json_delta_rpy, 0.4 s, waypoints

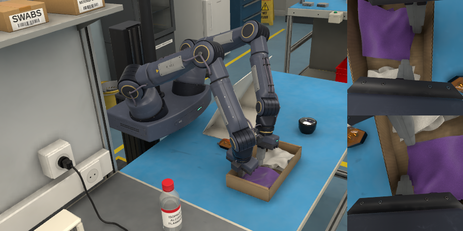R 498 -127 21, -20 33 -92, 96 -10 -25, 0. L 527 -37 28, 1 -24 -97, -100 9 -3, 0. Base. Camera 1049 -1115 880, -58 67 -47, 78 62 -8

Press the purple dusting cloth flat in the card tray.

{"right": {"position": {"x": -0.1, "y": -0.2, "z": -1.9}, "rotation": {"roll": -0.1, "pitch": 0.0, "yaw": 0.0}}, "left": {"position": {"x": -0.1, "y": -11.8, "z": 8.2}, "rotation": {"roll": -2.5, "pitch": 0.0, "yaw": 0.0}}}
